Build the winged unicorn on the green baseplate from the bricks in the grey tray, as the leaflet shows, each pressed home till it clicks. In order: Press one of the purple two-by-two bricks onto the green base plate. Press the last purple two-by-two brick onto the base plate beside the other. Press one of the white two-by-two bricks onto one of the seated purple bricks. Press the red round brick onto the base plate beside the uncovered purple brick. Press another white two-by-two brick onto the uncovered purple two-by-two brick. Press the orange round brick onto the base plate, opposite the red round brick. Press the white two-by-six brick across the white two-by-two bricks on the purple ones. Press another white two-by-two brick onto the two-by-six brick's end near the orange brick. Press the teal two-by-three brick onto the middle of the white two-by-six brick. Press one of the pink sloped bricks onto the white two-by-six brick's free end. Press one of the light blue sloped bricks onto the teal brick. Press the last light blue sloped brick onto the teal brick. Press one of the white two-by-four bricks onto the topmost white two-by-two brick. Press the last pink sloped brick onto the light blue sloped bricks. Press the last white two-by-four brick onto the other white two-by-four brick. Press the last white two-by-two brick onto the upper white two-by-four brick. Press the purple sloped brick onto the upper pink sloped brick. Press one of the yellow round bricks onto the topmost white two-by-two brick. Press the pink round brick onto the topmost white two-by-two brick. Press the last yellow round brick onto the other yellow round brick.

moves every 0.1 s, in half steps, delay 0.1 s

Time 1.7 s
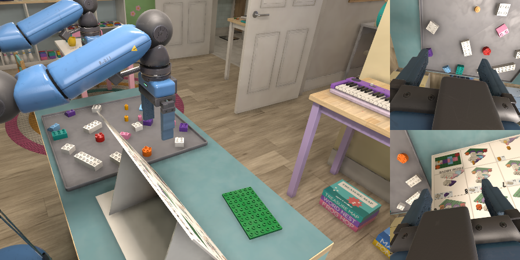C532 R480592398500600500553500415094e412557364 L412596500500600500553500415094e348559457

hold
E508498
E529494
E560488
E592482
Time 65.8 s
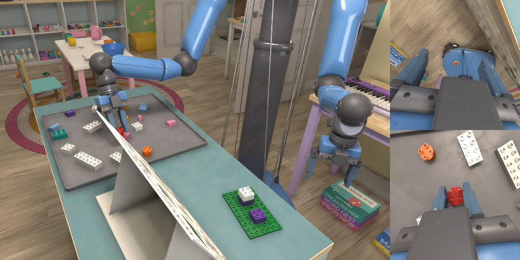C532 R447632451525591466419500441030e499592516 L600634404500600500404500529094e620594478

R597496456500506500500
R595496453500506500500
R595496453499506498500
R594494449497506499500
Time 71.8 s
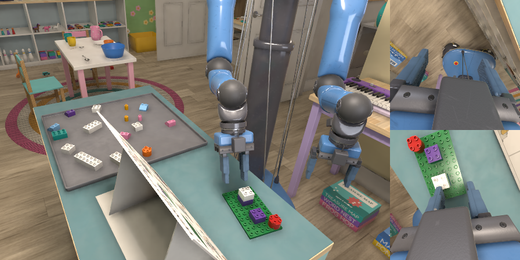C532 R527629398508592462402500479043e523591499 L600634404500600500404500529094e620594478

R410502565504512500500
R408502561504512500500
R408502559505512502500
R407502557505512502500
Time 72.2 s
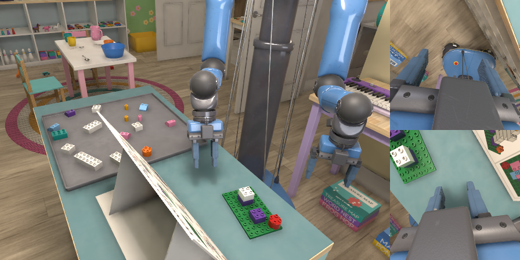C532 R507629412505593464401500488043e519594509 L600634404500600500404500529094e620594478

R403500554503512501500
R402500551503512501500
R401500549504512500500
R400500545504512500500
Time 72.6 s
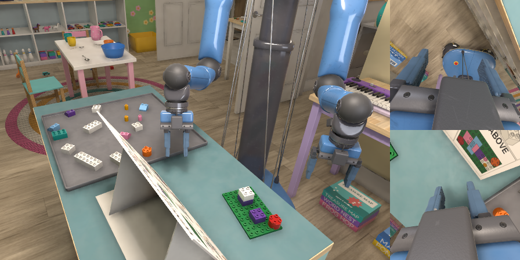C532 R488630422502594465400500496043e516595514 L600634404500600500404500529094e620594478

R400500541503512501500
R398500537503512501500
R396500536504512500500
R397500533504512500500
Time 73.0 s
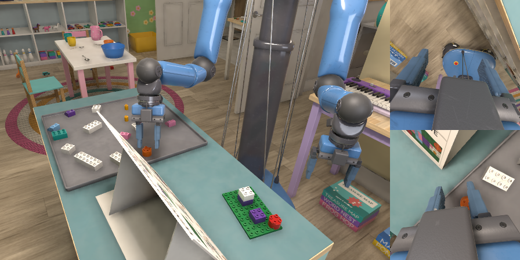C532 R462630432499595468400501506043e509594514 L600634404500600500404500529094e620594478

R395498530503512503500
R395498528503512503500
R395500523504512500500
R394500520504512498500
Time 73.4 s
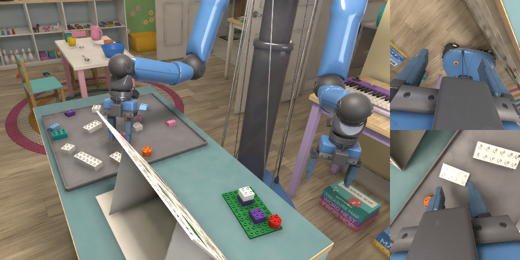C532 R442630438496595470401500514043e501592511 L600634404500600500404500529094e620594478

R393498518503510501500
R392500516503510501500
R393500513503512501500
R399504511503512501500
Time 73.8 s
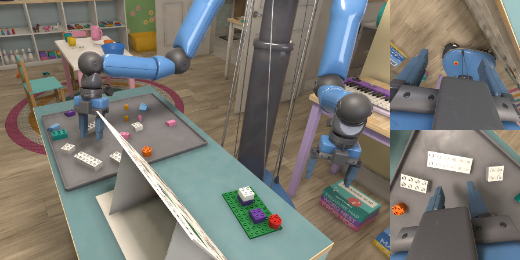C532 R415630442494596473403500523043e483582504 L600634404500600500404500529094e620594478

R408510507503510501500
R432516504503508501500
R457520500503506501500
R480514499
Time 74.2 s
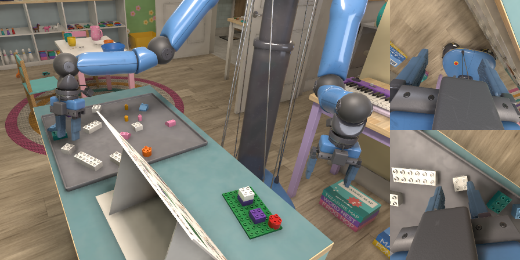C532 R399634443493597475404500529043e471572500 L600634404500600500404500529094e620594478

hold
hold
hold
R500500500
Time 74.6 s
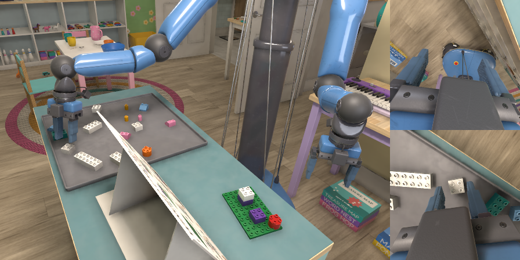C532 R398634443492597476404500529043e470572500 L600634404500600500404500529094e620594478

hold
hold
hold
R498520501
R497542499
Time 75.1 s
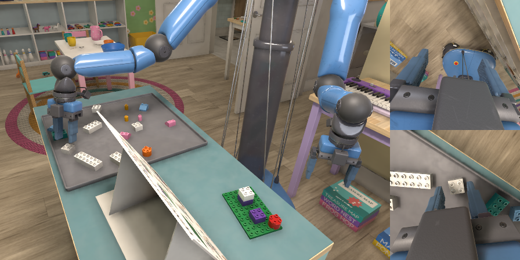C532 R398634443492597476404500529043e470572500 L600634404500600500404500529094e620594478

R497546499499498498500
R500538500
R501522502
hold
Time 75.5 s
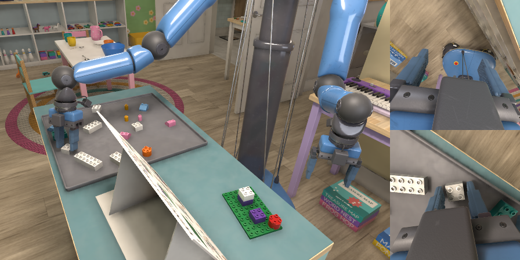C532 R398644443493597475404501528043e468569499 L600634404500600500404500529094e620594478

R500498500
R500498500501500502460
R500498500501500502460
R500500500500500500460
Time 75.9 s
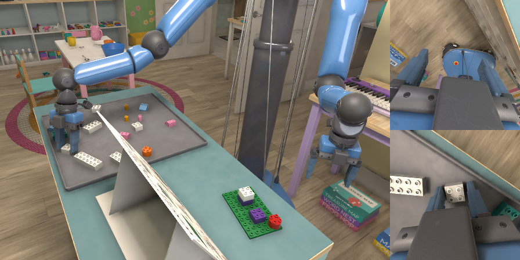C532 R398644443492597475404500528043e468569499 L600634404500600500404500529094e620594478

R500500500
hold
R501500502500500500462
hold
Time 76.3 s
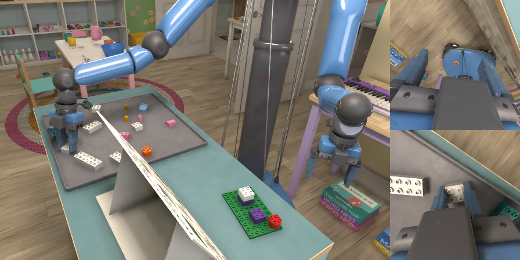C532 R398644443493597475404500528030e468569499 L600634404500600500404500529094e620594478

hold
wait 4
R500476500
R506452500
R536448498500496500500
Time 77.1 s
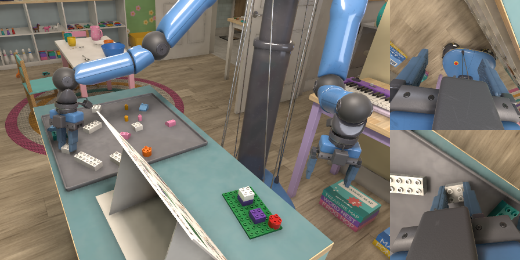C532 R398641443492597475404500528030e470571500 L600634404500600500404500529094e620594478

R573456498500492500500
R596470498500490500500
R607482493499488498500
R612490489499488498500
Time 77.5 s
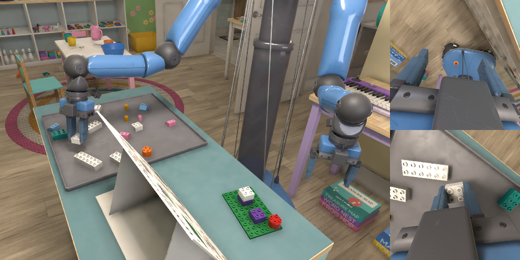C532 R411633443493597475403499524030e480580503 L600634404500600500404500529094e620594478

R611494487499488498500
R610494483500486500500
R610492479502486499500
R611492476501488497500
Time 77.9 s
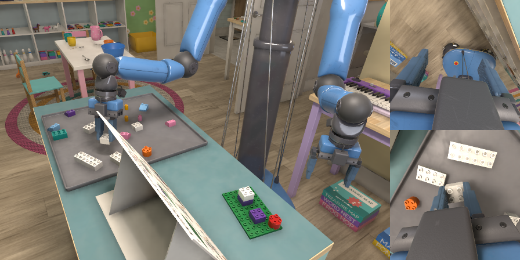C532 R438630439496597474401499513030e499590509 L600634404500600500404500529094e620594478

R611494474499488498500
R606494470499488498500
R605492466499488498500
R604492464500486500500
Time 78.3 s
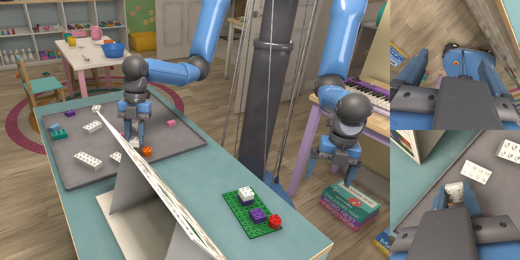C532 R462629433499597474400500504030e509593511 L600634404500600500404500529094e620594478

R603492460500486500500
R600492455499488498500
R598492454499488498500
R596492450499488498500
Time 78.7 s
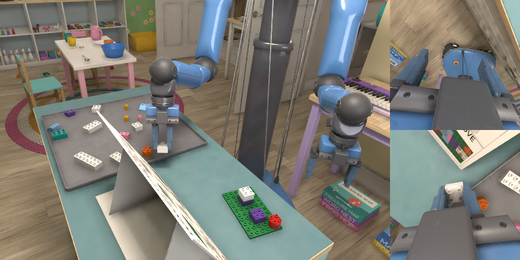C532 R485627424501597474400500495030e514594509 L600634404500600500404500529094e620594478

R595490446499488498500
R593490443500488500500
R592492441500488500500
R589492438499488498500
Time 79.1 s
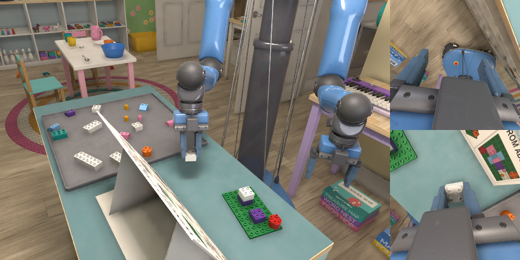C532 R506625412503597475401499486030e519591500 L600634404500600500404500529094e620594478

R586490435499488498500
R584490431500488500500
R584492429500488500500
R581494428499488498500
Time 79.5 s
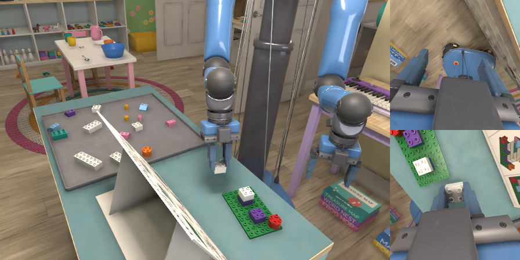C532 R526623397506597475403500477030e524585487 L600634404500600500404500529094e620594478

R578498425497488499500
R570510428498488501500
R561524436500490500500
R538536456499492498500
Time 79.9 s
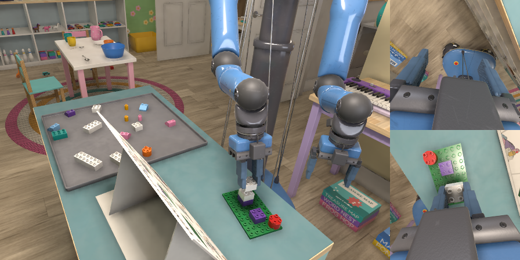C532 R542625381508597476405500468030e531573472 L600634404500600500404500529094e620594478

R517538478497494499500
R504524494
hold
hold
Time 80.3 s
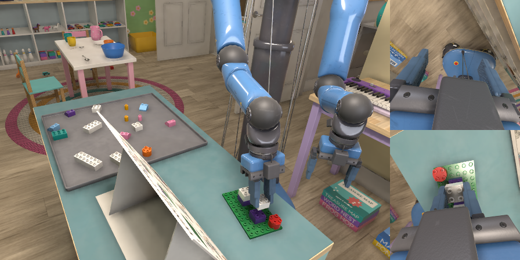C532 R546631376509597476406500465030e532571470 L600635404500600500404500529094e620594478

hold
hold
hold
R500500500
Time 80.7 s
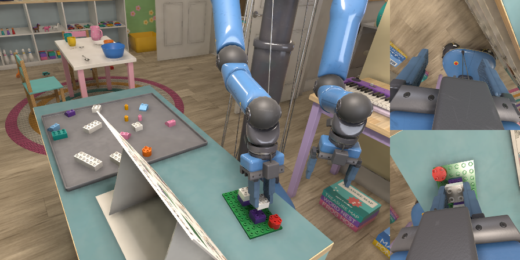C532 R546631376509597476406500465030e532571470 L600634404500600500404500529094e620594478

hold
hold
R500512500
R500526500
R500526500
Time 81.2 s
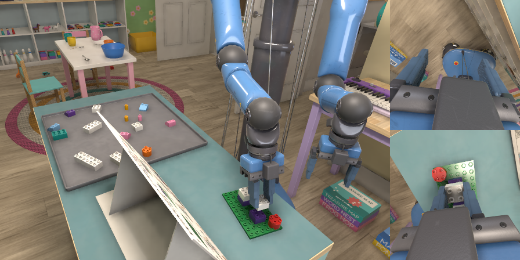C532 R546633376509597476406500465030e532570470 L600634404500600500404500529094e620594478

R500520500
R500514500
R500510500
R500508500
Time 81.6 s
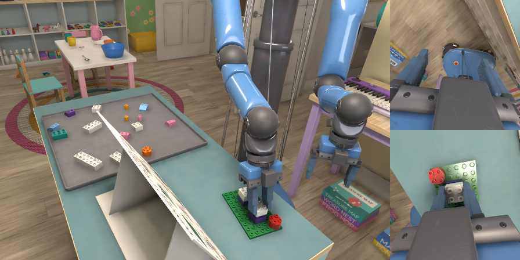C532 R546638376509597476406500465030e532570469 L600634404500600500404500529094e620594478

R500510500
R501514502
R501518502
R501520502
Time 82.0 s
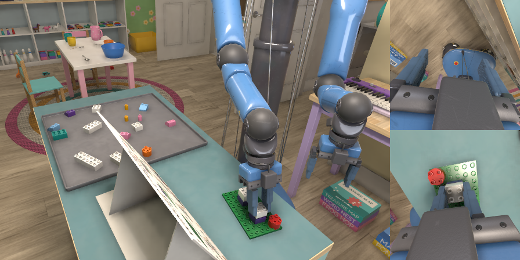C532 R546639376509596475406499465030e532569469 L600634404500600500404500529094e620594478

hold
hold
R499508503
R499500503502500499510
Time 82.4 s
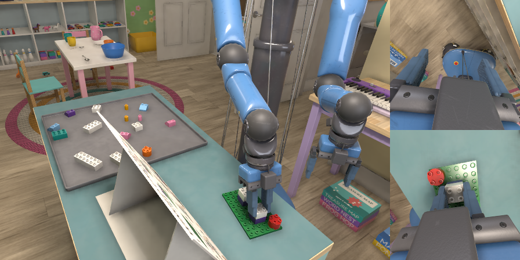C532 R546639376509596475406500465030e532570469 L600634404500600500404500529094e620594478

R501500502502500499509
hold
hold
R500494500
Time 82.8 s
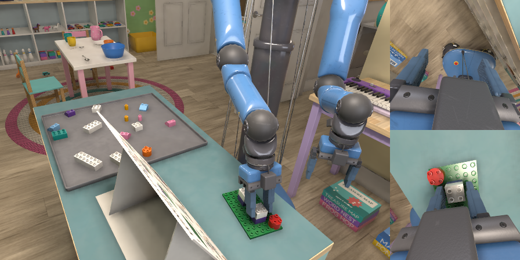C532 R546639376509597476406500465039e532570469 L600634404500600500404500529094e620594478

R500474500
R497454503
R481446516503500501500
R460448534505500502508
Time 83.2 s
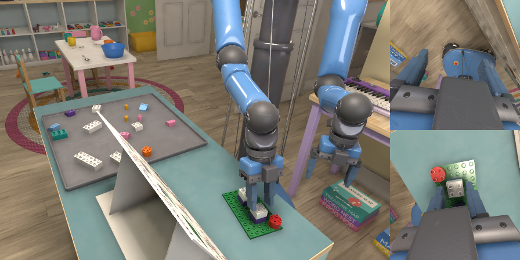C532 R546632377509597476406500465039e531571470 L600634403500600500404500529094e620594478

R439466551505500502500
R422490564507498501500
R416502569508498503500
R414506570508498503500
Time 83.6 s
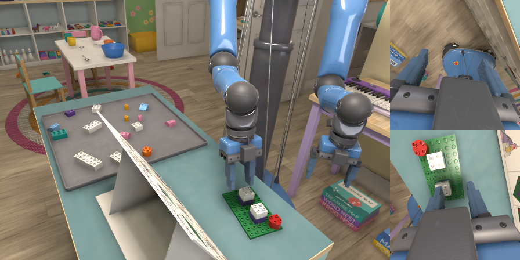C532 R529626390508598481407500464047e524580481 L600634404500600500404500529094e620594478

R415508571508498503500
R415506571508500503500
R414506570508500503500
R414508570508498503500
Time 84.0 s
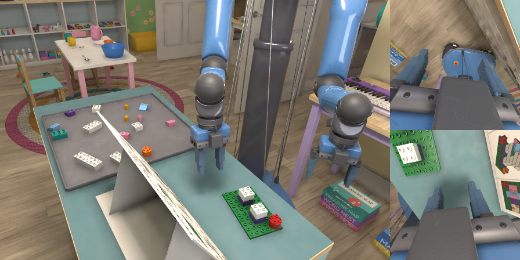C532 R512627404506599485407500463047e519586489 L600634404500600500404500529094e620594478

R416508571508498503500
R416506571508498503500
R416504569509498505500
R416504569509500505500
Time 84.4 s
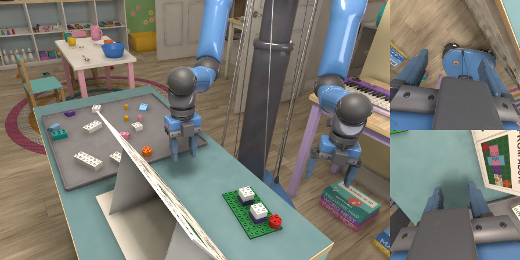C532 R491629421503600491408500462047e513590500 L600634404500600500404500529094e620594478

R416506569508500503500
R416508569508498503500
R421512565508498503500
R428516557506500504500
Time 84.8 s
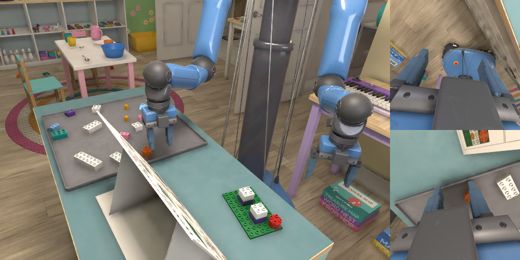C532 R473631436502600497408500461047e509592506 L600634404500600500404500529094e620594478

R448522543505500502500
R468524528505500502500
R486514512
R497504503
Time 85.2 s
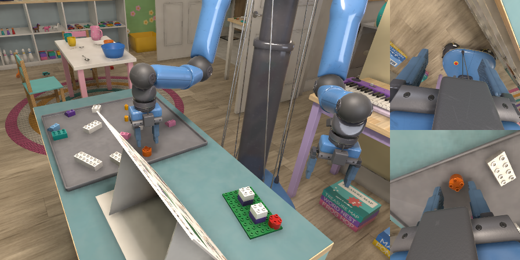C532 R465635443500600500408500461047e507593509 L600634404500600500404500529094e620594478

hold
hold
hold
R500522500
R498544501500498500500
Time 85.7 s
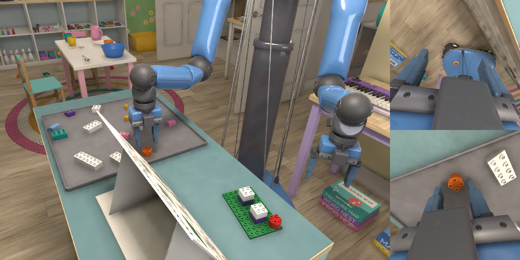C532 R465637443500600500408500461047e508593509 L600634404500600500404500529094e620594478

R498546501
R498536501
R498520501
hold
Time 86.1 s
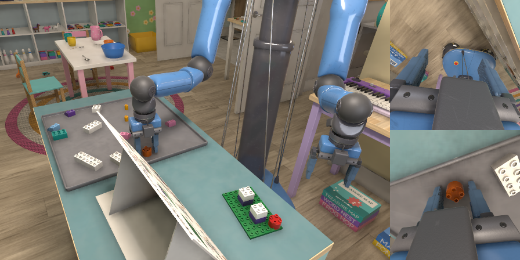C532 R464645443500600500408500460047e508593510 L600634404500600500404500529094e620594478

hold
R500498500500500500460
R501500502500500500460
R500500500500500500460
R500500500500500500460
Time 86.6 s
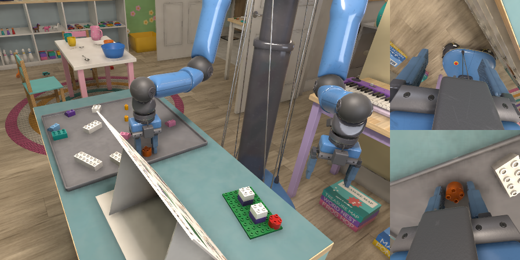C532 R464645443500600500408500460036e508593510 L600634404500600500404500529094e620594478

R500498500500500500468
hold
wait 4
R500478500
R506456498500498500500
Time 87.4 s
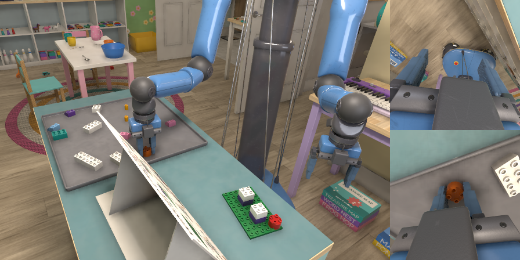C532 R464644443500600500408500460031e508593510 L600634404500600500404500529094e620594478

R527450482500490500500
R552454464500482500500
R570466450500478500500
R582480441500474500500
